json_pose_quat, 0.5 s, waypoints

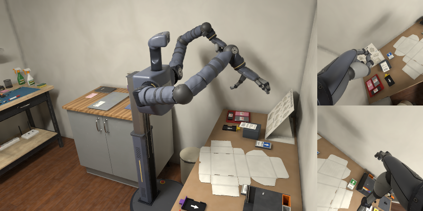R 619 -113 1340, -4 -3 -100, 100 9 -4, 96, tips 15 -36 107, 21 129 107, 4 131 109, -13 131 104, -30 121 88. L 374 318 1403, 0 0 -100, -100 0 0, 0, tips 33 -78 95, 29 -110 121, 5 -40 64, -9 -38 59, -22 -37 55. Base. Camera 730 -1289 1789, -43 81 -41, 89 44 -7
{"right": {"position": [0.619, -0.113, 1.340], "rotation": [0.005, -0.675, -0.737, 0.023], "gripper": 0.096, "thumb": [0.015, -0.036, 0.107], "index": [0.021, 0.129, 0.107], "middle": [0.004, 0.131, 0.109], "ring": [-0.013, 0.131, 0.104], "little": [-0.030, 0.121, 0.088]}, "left": {"position": [0.374, 0.318, 1.403], "rotation": [0.000, 0.707, -0.707, 0.000], "gripper": 0.000, "thumb": [0.033, -0.078, 0.095], "index": [0.029, -0.110, 0.121], "middle": [0.005, -0.040, 0.064], "ring": [-0.009, -0.038, 0.059], "little": [-0.022, -0.037, 0.055]}, "base": [0.000, 0.000, 0.000]}

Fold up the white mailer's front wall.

{"right": {"position": [0.613, -0.109, 1.224], "rotation": [0.030, -0.476, -0.873, 0.102], "thumb": [0.015, -0.037, 0.106], "index": [0.021, 0.130, 0.107], "middle": [0.004, 0.131, 0.108], "little": [-0.031, 0.123, 0.085]}, "left": {"position": [0.375, 0.317, 1.403], "ring": [-0.009, -0.038, 0.058]}, "base": [0.000, 0.000, -0.001]}
